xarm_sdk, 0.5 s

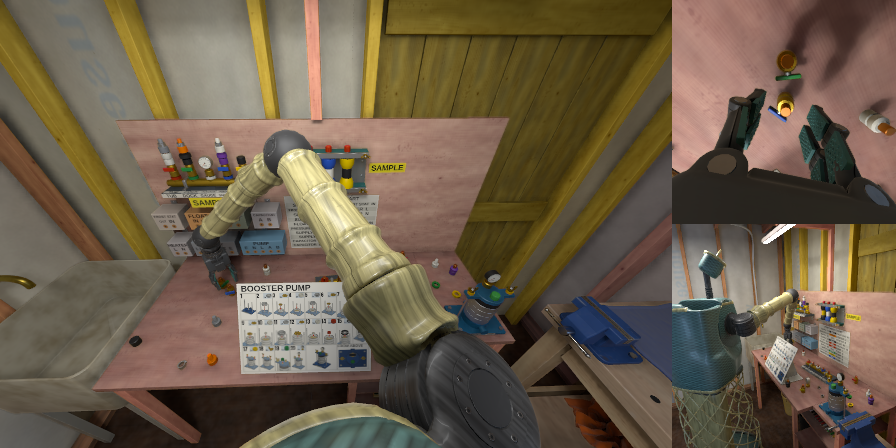R 863 -240 93, -1 0 -100, -17 -98 1, 56. Base. Head -49 35. Camera 108 -67 821, 53 -62 -58, -76 -65 0
arm.set_servo_cartesian([863.3, -240.4, 92.6, 179.6, 0.5, -10.0])
arm.set_gripper_position(427)
base.move(0.0, 0.0, 0.0)
head.move(-49.2, 35.4)

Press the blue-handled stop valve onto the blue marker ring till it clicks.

arm.set_servo_cartesian([861.3, -243.7, 64.6, 179.7, 0.5, -17.6])
